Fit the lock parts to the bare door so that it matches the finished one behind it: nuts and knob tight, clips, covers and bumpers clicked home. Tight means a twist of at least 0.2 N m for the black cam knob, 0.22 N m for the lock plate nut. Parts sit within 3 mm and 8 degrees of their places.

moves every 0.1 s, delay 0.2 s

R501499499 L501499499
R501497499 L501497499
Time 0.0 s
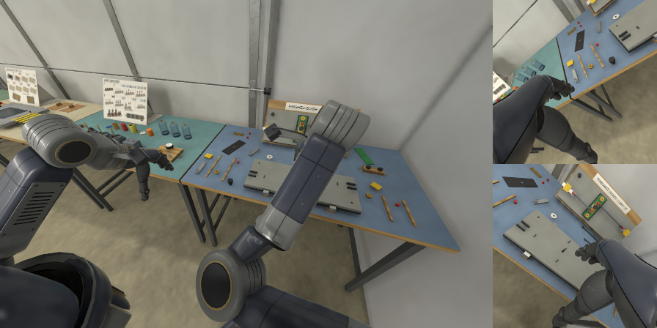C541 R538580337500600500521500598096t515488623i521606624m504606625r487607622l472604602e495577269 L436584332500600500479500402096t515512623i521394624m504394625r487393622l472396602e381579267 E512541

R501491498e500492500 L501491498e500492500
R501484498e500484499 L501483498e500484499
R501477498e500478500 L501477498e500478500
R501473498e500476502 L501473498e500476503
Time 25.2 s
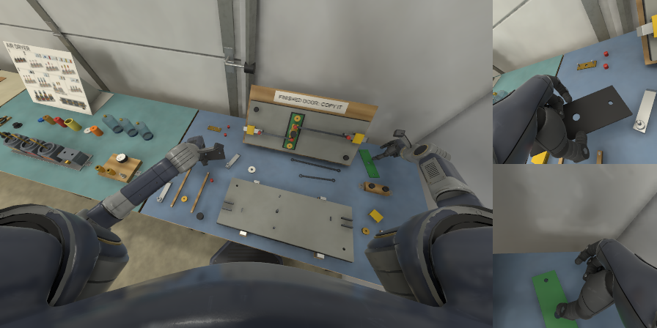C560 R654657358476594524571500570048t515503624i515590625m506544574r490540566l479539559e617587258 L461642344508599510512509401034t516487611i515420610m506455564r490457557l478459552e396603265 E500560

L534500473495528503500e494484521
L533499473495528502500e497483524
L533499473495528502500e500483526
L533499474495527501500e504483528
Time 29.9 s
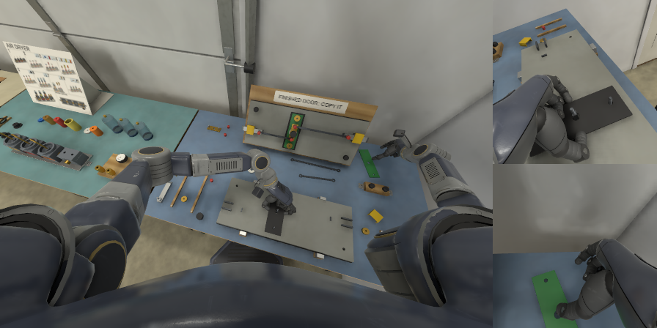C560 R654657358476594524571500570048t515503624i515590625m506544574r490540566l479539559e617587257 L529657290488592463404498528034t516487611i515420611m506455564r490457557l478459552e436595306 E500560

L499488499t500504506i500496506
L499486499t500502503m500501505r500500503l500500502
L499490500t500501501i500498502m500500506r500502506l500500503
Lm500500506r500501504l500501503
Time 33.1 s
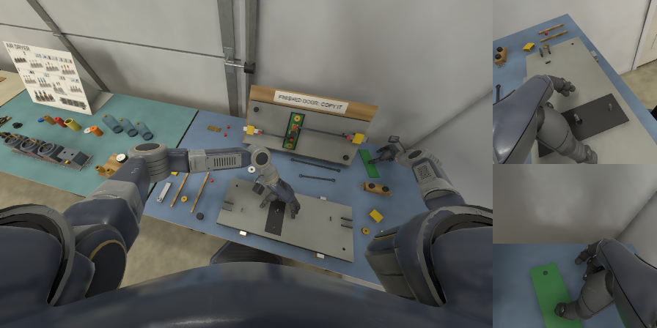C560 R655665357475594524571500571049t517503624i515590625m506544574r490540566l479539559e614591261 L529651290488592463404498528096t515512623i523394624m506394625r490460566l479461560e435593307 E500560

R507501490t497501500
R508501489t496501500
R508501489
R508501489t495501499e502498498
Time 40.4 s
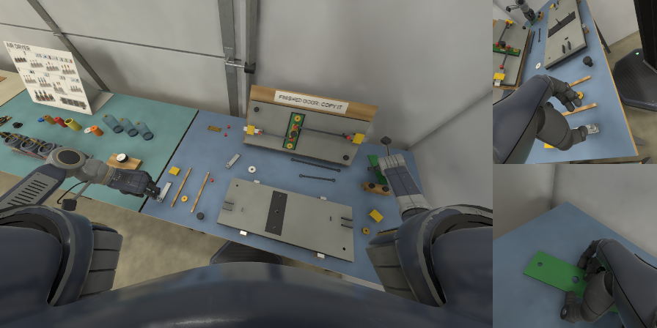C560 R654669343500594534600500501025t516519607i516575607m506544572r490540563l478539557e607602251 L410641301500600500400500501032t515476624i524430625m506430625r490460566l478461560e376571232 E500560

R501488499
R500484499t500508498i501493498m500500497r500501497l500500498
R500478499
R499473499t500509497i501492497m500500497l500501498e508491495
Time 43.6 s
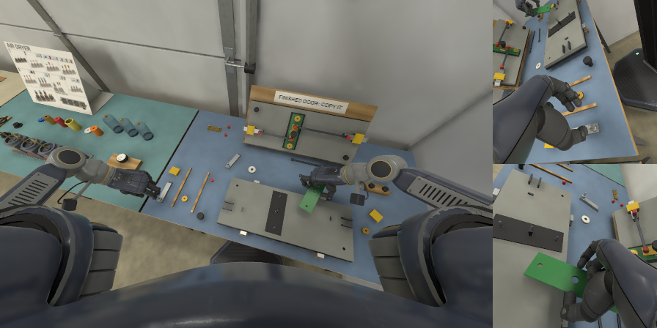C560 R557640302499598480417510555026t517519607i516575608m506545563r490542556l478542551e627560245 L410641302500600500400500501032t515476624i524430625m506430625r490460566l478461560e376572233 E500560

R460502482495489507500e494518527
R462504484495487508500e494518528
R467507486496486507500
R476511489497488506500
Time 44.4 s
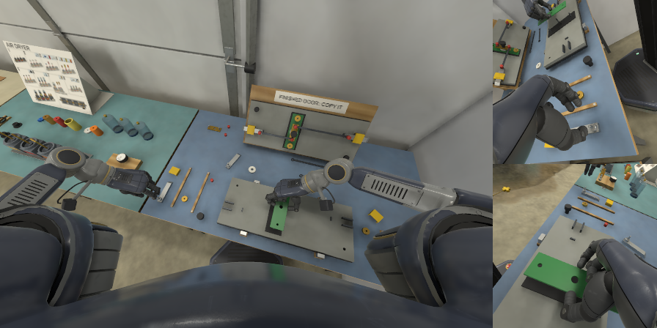C560 R530646290491594467404501527026t517519607i516575608m506545563r490542556l478542551e622575263 L410641302500600500400500501032t515476624i524430625m506430625r490460566l478461560e376571232 E500560

hold
hold
hold
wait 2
R500505500497499502500
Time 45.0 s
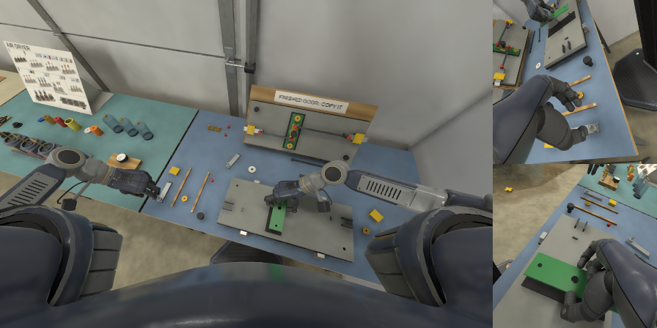C560 R530647290491594467404500526026t517519607i516575608m506545563r490542556l478542551e622575263 L410641302500600500400500501032t515476624i524430625m506430625r490460566l478461560e376571232 E500560

R499510500493499503500
R500512499
R501511499
R501508499500500500500
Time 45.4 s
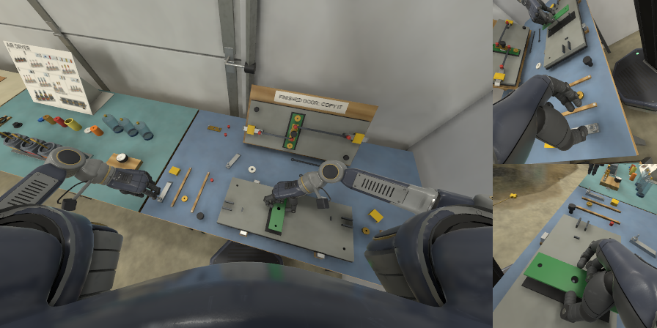C560 R529651290489591461403499525026t517519607i516575608m506545563r490542556l478542551e620579264 L410641302500600500400500501032t515476624i524430625m506430625r490460566l478461560e376571232 E500560

R500505499
R500504499
R500504499
hold
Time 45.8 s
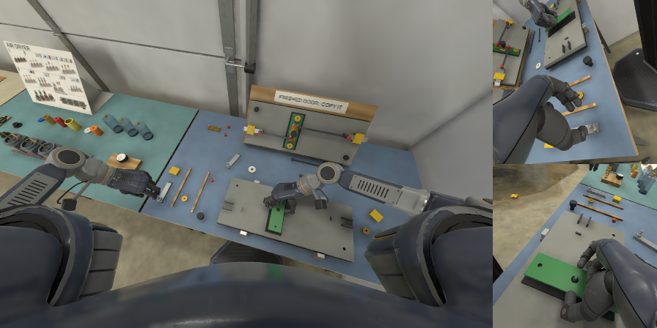C560 R530654290489591461403500525026t517519607i516575608m506545563r490542556l478542551e619581264 L410641302500600500400500501032t515476624i524430625m506430625r490460566l478461560e376571232 E500560

hold
R501500499
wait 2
R500503499
R500506500
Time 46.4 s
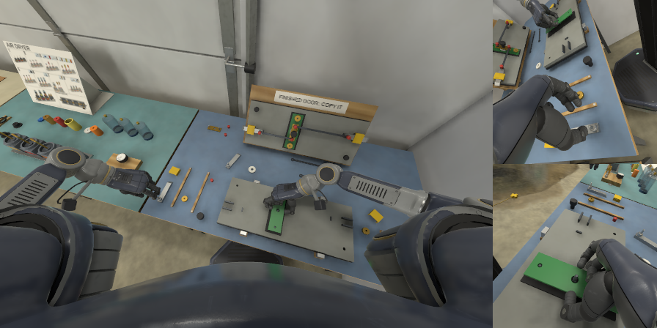C560 R530655290489591461403499525026t517519607i516575608m506545563r490542556l478542551e619581263 L410641302500600500400500501032t515476624i524430625m506430625r490460566l478461560e376571232 E500560

R501507499
R501507499e498502502
R500504499e499500502
R500501499e500500501
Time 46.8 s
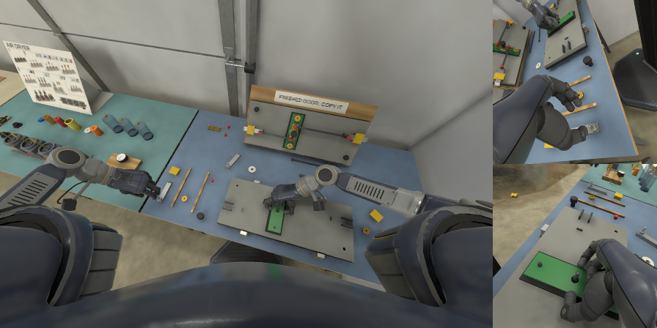C560 R530658290489591461403500525026t517519607i516575608m506545563r490542556l478542551e618583264 L410641302500600500400500501032t515476624i524430625m506430625r490460566l478461560e376571232 E500560

hold
hold
Rt501507498i501493498r500501499
R500498500t500502499i500498499r500500499
R500496500t500499500i500501500r500499500
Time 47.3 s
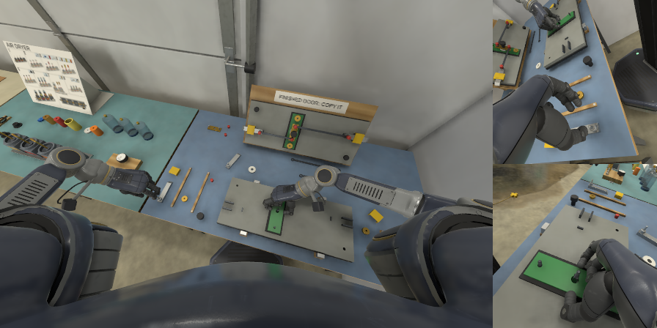C560 R530658290489591461403499525026t517519607i516575608m506545563r490542556l478542551e618583264 L410641302500600500400500501032t515476624i524430625m506430625r490460566l478461560e376571232 E500560

R501494499t499498501i500502500r500500501
R501491499t499496502i499504500
R500488499i499504502m500499504r500500503l500499501
R500487498m500500506r500499504l501498505
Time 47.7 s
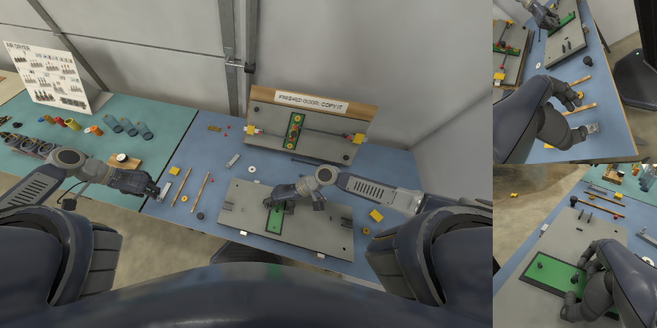C560 R530656290489591461403499526027t516518607i516576608m506545563r490542557l478542551e619581264 L410641302500600500400500501032t515476624i524430625m506430625r490460566l478461560e376571232 E500560

R501488498t500499500i500501501m500500506r500499503l500499503
R501492499m500500506r500497504l501498504
Rm500499505r500498504l501498503
Rm500499504
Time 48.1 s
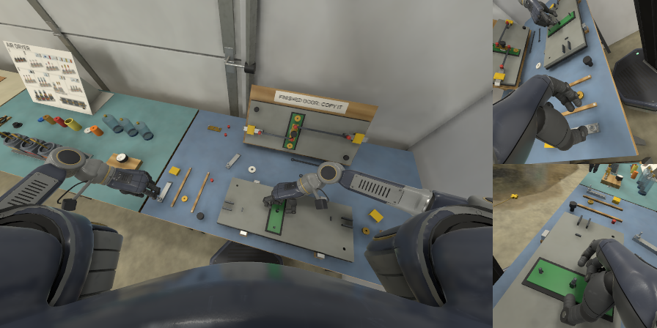C560 R530651290489591461403500525032t516515609i516579609m506544569r490541560l478540555e620579263 L410641302500600500400500501032t515476624i524430625m506430625r490460566l478461560e376571232 E500560

Rm500500503l500500502
Rr500500502
Rt500498503i500503505m500500505r500501502l500500501
Rt502491511i502512513m499503522l500500501
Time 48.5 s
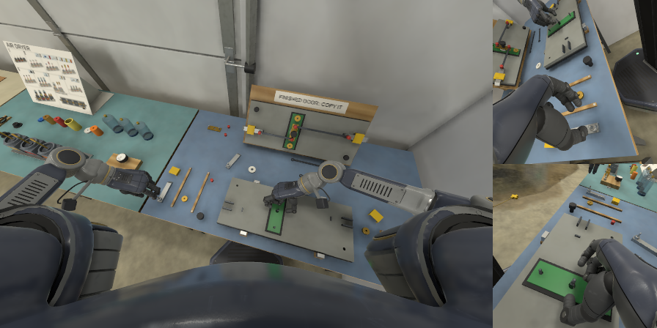C560 R530651290489591461403500525032t516515608i516579609m506544574r490539564l478539558e620579264 L410641302500600500400500501032t515476624i524430625m506430625r490460566l478461560e376571232 E500560

Rt500482515i502521515m499524542
Rt500477511i504522509m500549544
Rt498482504i506510503m501558529
Rt499491500i504504499m501540510
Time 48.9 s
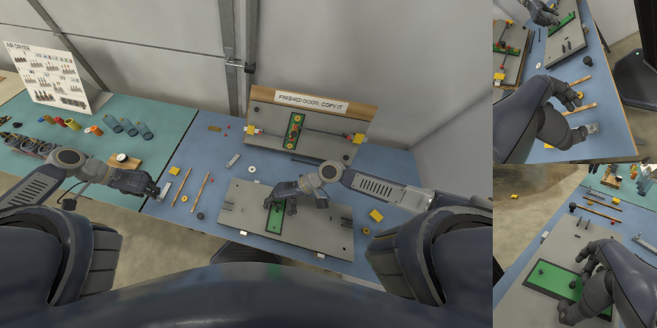C560 R530651290489591461403500525070t517498623i518601625m505564615r490540566l478539559e620579264 L410641302500600500400500501032t515476624i524430625m506430625r490460566l478461560e376571232 E500560

Rt499496500i504502500m501521501l501500501
hold
hold
hold
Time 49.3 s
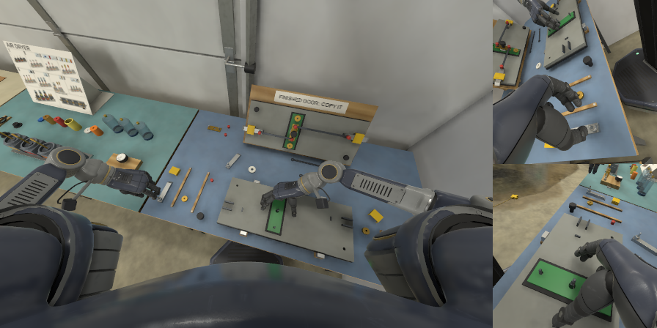C560 R530651290489591461403499525096t515488623i523606624m506606626r490540566l479539560e620579264 L410641302500600500400500501032t515476624i524430625m506430625r490460566l478461560e376571232 E500560

R499491501t500504501i500496501m500498500
R496483504501501500500t500515502i500486502m500490500
R489484511503502499500t500517501i500485501m500488499e499491515
R483488518504503498500t500514500i500488500m500489499e494492526
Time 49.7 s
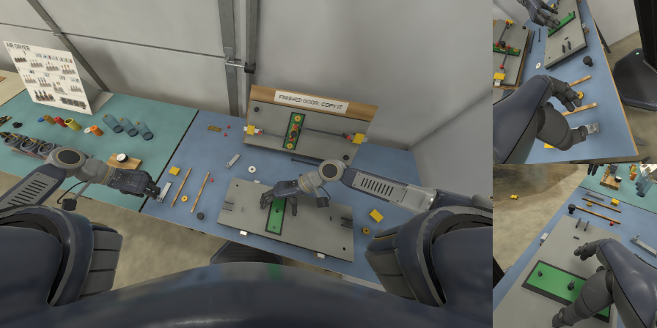C560 R529647291489592461403499526095t515492624i524601625m506604626r490540566l479539560e620577264 L410641302500600500400500501032t515476624i524430625m506430625r490460566l478461560e376571232 E500560

R475492526505505497500t500511500i500490500m500488500
R469495534507507496500t499514500i500489500m500487500
R465497538509508496500t500516500i500488500m500488500
R462498540510508497500t500513500i500489500m500488500
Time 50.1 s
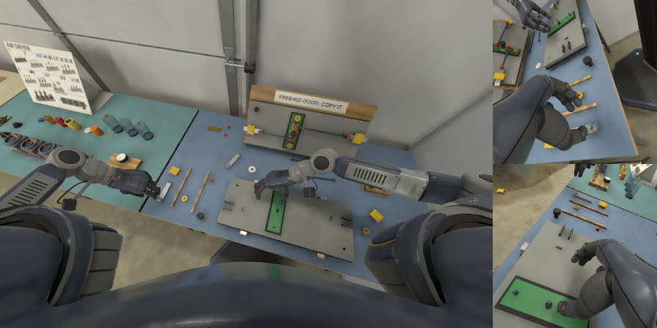C560 R518644303491595469406502533061t515510624i524585626m506587625r490540566l479539560e615575279 L410641302500600500400500501032t515476624i524430625m506430625r490460566l478461560e376571232 E500560

R461498541510509497500t500504500i500490500m500488500e467499542
R461499542510509497500t500501500i500495500m500490500e464501538
R461499542510509498500t500502500i500496500m500495500e462505532
R462500541510509498500t500501500m500501500e461508527
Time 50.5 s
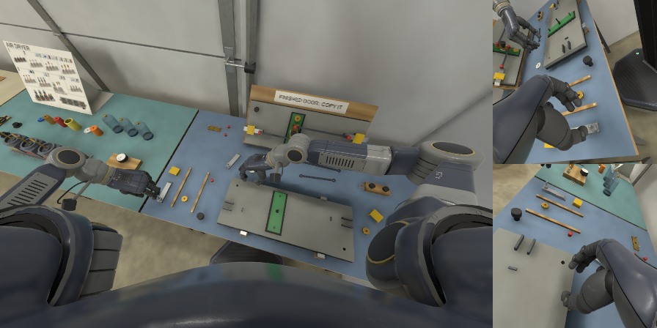C560 R501643322494598484411502545037t515521624i524572626m506573625r490540566l479539560e601575297 L410641301500600500400500501032t515476624i524430625m506430625r490460566l478461560e376571232 E500560

R464503539509508498500t500507499i500495499m500499499r500500498l500501498e461510522
R468506536509508499500t500501500i500498500m500499500r501500500l500501500e463510517
R476510528508506499500t500506499i500497499m500495499r500500499l500500499
R483514520506504499500t500498500i500502500m500499501r500500501l500500501
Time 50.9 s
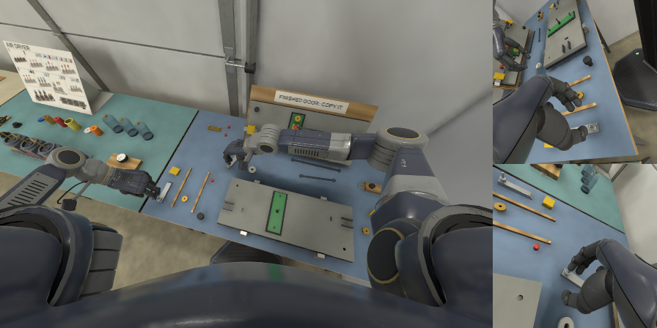C560 R485645340495600497417498555029t515525624i524568625m506571625r490540565l479539559e584578308 L410641301500600500400500501032t515476624i524430625m506430625r490460566l478461560e377571232 E500560

R492518511
R498519504502502500500
R501513500501501500500
hold
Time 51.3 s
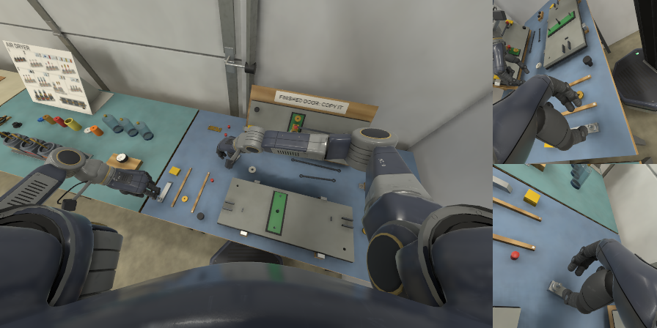C560 R480652346496600502419496559031t515524624i524570625m506570625r490540566l479539560e577583309 L411641301500600500400500501032t515476624i524430625m506430625r490460566l478461560e377571232 E500560

hold
hold
R501506499
R501513499
R501515498
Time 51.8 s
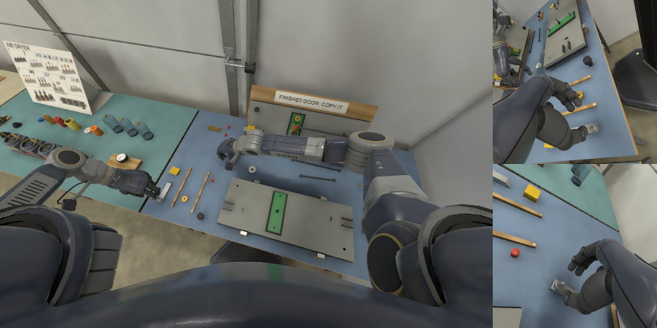C560 R480653346496600502419496559032t515524624i524570625m506570625r490540566l479539560e577584308 L411641301500600500400500501032t515476624i524430625m506430625r490460566l478461560e377571232 E500560

R502515498
R502515499
R501514499e496504499
R501509499e496501501
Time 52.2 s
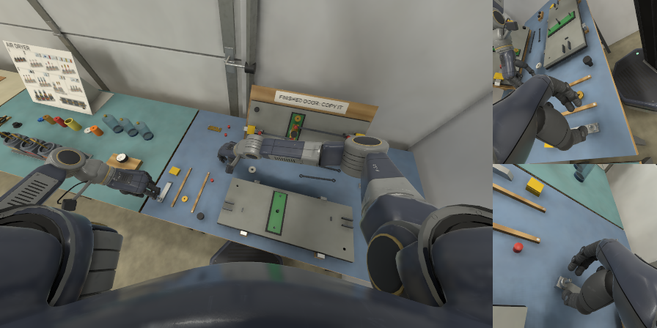C560 R480660345496600502419496559032t515524624i524570625m506570625r490540566l479539560e575588307 L411641301500600500400500501032t515476624i524430625m506430625r490460566l478461560e377571232 E500560

R501505499
hold
hold
hold
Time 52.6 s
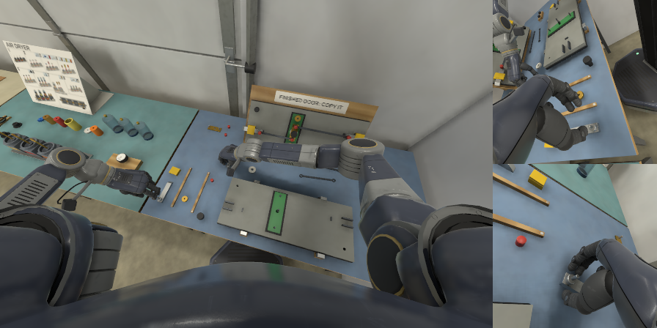C560 R480664346496600502419496559032t515524624i524570625m506570625r490540566l479539560e574589307 L411641301500600500400500501032t515476624i524430625m506430625r490460566l478461560e377571232 E500560

hold
R500500499
R500501499
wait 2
Rt500504500i500496500m500495500
hold
Ri500496500m500495499
R501501499t500504500i500496500m500494500
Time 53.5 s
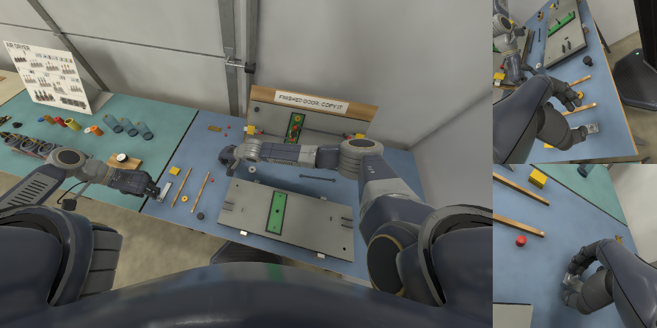C560 R480664346496600502419496559030t515523624i524568625m506568626r490540566l479539560e574589307 L410641301500600500400500501032t515476624i524430625m506430625r490460566l478461560e377571232 E500560

Rt500504500i500496500m500495500
Rt500505500i500496500m500496500
Rt501505500i500496500m500495500
Rt501506500i500496500m500495500
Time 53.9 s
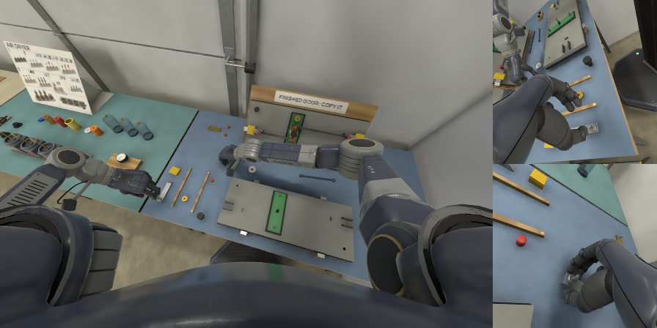C560 R480664346497600502419496559022t514526624i524563625m506561625r490540566l479539560e574589307 L410641301500600500400500501032t515476624i524430625m506430625r490460566l478461560e377571232 E500560

Rt500503500i500496500m500499500
Rt500501499i500496500m500501499
Rt500504499i500499500m500498499
Rt501510498i499498499m500494498r500500499l500500499
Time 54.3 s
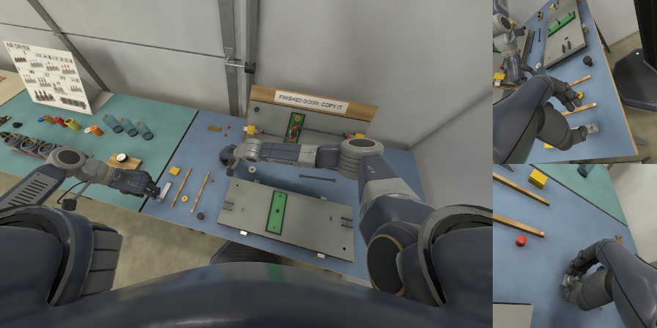C560 R480664346496600502419496559018t515527625i524559626m506560625r490540566l479539560e574588307 L410641301500600500400500501032t515476624i524430625m506430625r490460566l478461560e377571232 E500560

Rt502517496i499495498m499491497r500500497l500500497
Rt502522494i499492497m499490496l501500497
Rr500500497
Rt502520494r500500497l501501498
Rl501500498
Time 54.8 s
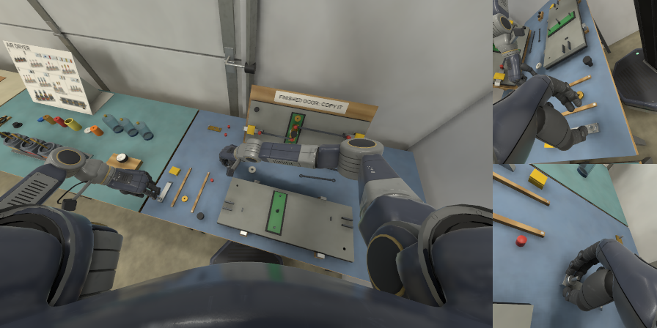C560 R480664346497600502419496559015t515529625i524559625m506558626r490540562l479540556e574589307 L410641301500600500400500501032t515476624i524430625m506430625r490460566l478461560e377571232 E500560

Rr500500497l500500498
Rr500500497l500500498
R501500499
R501497499r500501497l500501498
R501492499
R501486499
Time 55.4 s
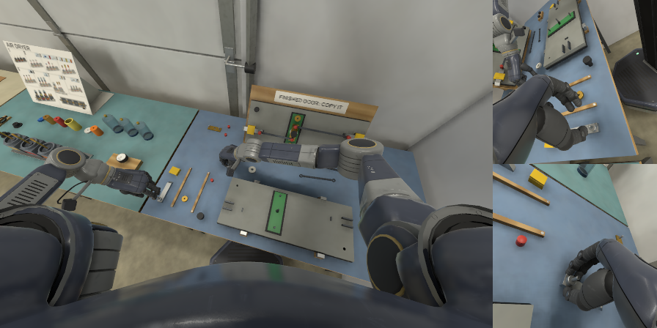C560 R480664346497600502419496559015t515529625i524559625m506558626r490540559l479540553e574588307 L410641301500600500400500501032t515476624i524430625m506430625r490460566l478461560e377571232 E500560

R501481499i498492497r499501499l500501499
R501476499
R501474499
R501474499r500501499l500501499e504485506
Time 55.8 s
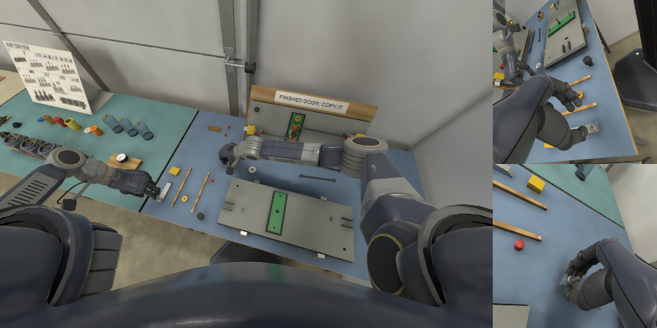C560 R480658345496600502419496559015t515529625i524559625m506559626r490541557l478541552e576586308 L411641301500600500400500501032t515476624i524430625m506430625r490460566l478461560e377571232 E500560

R501474499e502484507
R501476500
R500482499
hold
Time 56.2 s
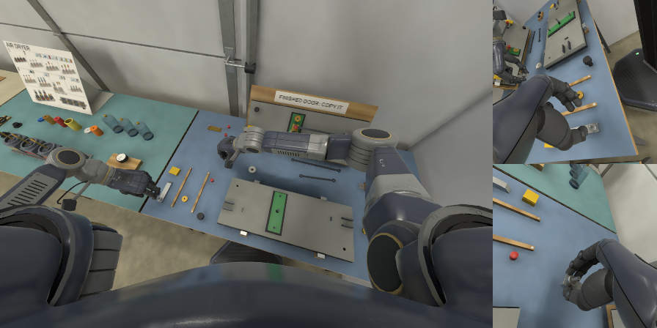C560 R480646345496600502419496559015t515529625i524559625m506559626r490542556l478542551e578580310 L410641301500600500400500501032t515476624i524430625m506430625r490460566l478461560e377571232 E500560

R501498499
hold
hold
Rt501519494m499490495r500501500 B497500495
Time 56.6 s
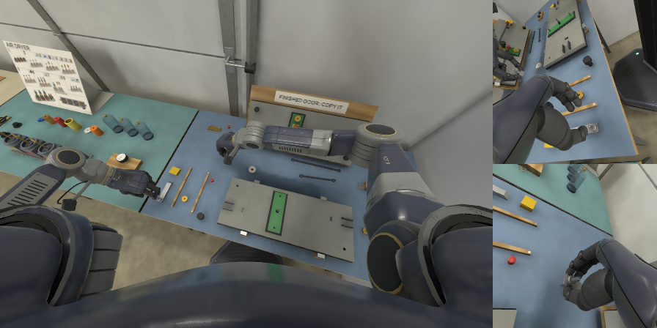C560 R480643346496600502419496559015t515529625i524559625m506559626r490542556l478542551e578579310 L411641301500600500400500501032t515476624i524430625m506430625r490460566l478461560e377571232 E500560

B488501482
B476503465
R502497495 B466505450
B461506442
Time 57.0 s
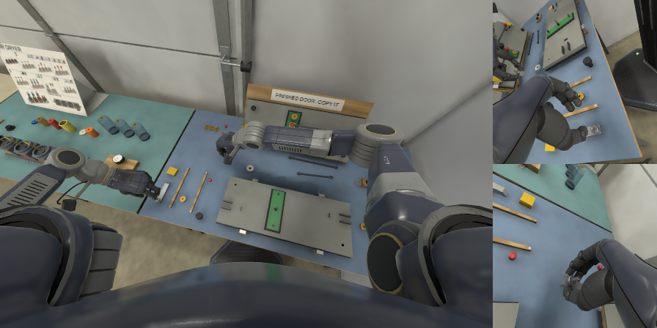C561 R480644344496600502419496559015t515529624i523559625m505558626r490543556l478542551e579579308 L411641300500600499400500501032t515476624i524430625m506430625r490460566l478461560e377571229 E500560

B460506441
B465505448
B474503460
B486502478
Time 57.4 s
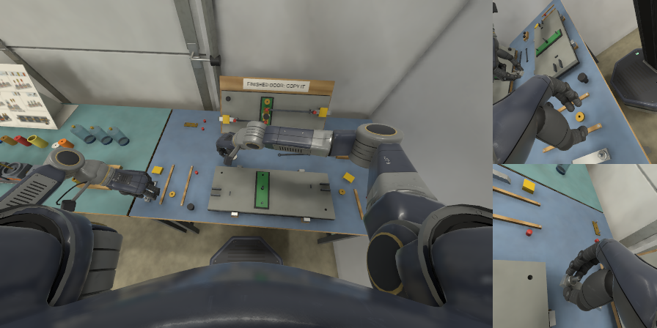C560 R480643346496600503419495559015t515529624i523559625m505558626r490543556l478542551e578579312 L410641302500600500400500501032t515476624i524430625m506430625r490460566l478461560e376571233 E500560

hold
hold
hold
hold
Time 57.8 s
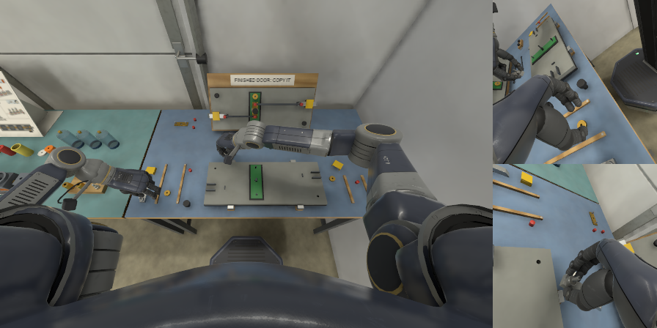C560 R480644346496600502419496559015t515529624i523559625m505558626r490543556l478542551e579579310 L411641302500600500400500501032t515476624i524430625m506430625r490460566l478461560e377571232 E500560

hold
hold
hold
Rt500518495m500489495
